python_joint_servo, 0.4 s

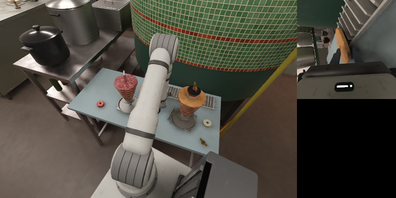R joints 78 58 121 151 57 76, 270 -533 820, 56 -63 -54, -54 22 -81, 37. Torso joints 560. Base. Head -61 50. Camera -40 83 1587, 31 -56 -77, -88 -48 0
arm.servo_j([1.357, 1.014, 2.116, 2.629, 0.991, 1.321])
arm.gripper.move(0.037)
torso.move(0.560)
base.move(0.000, 0.000, 0.000)
head.move(-1.066, 0.881)

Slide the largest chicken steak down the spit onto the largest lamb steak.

arm.servo_j([1.355, 1.018, 2.111, 2.630, 0.989, 1.323])
arm.gripper.move(0.031)
base.move(0.000, 0.000, -0.001)
head.move(-1.064, 0.881)
